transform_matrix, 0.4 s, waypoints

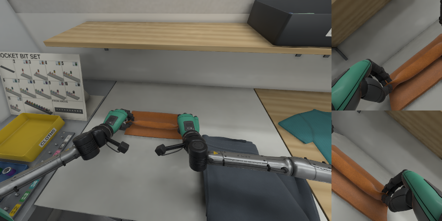R 500 6 840, 51 10 -86, 84 16 52, 0, tips 16 44 122, 20 59 127, 4 56 126, -13 49 121, -28 51 109. L 494 229 840, 52 -9 -85, -84 13 -53, 0, tips 17 -42 122, 21 -59 126, 4 -56 125, -13 -52 122, -28 -53 109. Base. Head 8 38. Camera 140 12 1296, 69 11 -71, 14 -99 -2
right matrix: -0.188 0.841 0.507 0.500 0.982 0.160 0.099 0.006 0.002 0.517 -0.856 0.840; gripper: 0.000; thumb: 0.016 0.044 0.122; index: 0.020 0.059 0.127; middle: 0.004 0.056 0.126; ring: -0.013 0.049 0.121; little: -0.028 0.051 0.109
left matrix: -0.153 -0.840 0.521 0.494 -0.988 0.126 -0.086 0.229 0.007 -0.528 -0.849 0.840; gripper: 0.000; thumb: 0.017 -0.042 0.122; index: 0.021 -0.059 0.126; middle: 0.004 -0.056 0.125; ring: -0.013 -0.052 0.122; little: -0.028 -0.053 0.109
base: 0.000 0.000 0.000
head: 0.139 0.665

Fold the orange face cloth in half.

right matrix: -0.188 0.841 0.508 0.501 0.982 0.160 0.099 0.006 0.002 0.517 -0.856 0.841; thumb: 0.018 0.063 0.114; index: 0.020 0.042 0.120; middle: 0.004 0.048 0.122; ring: -0.013 0.050 0.121; little: -0.028 0.052 0.109
left thumb: 0.017 -0.062 0.113; index: 0.020 -0.044 0.120; middle: 0.004 -0.050 0.122; little: -0.028 -0.054 0.109
head: 0.139 0.662
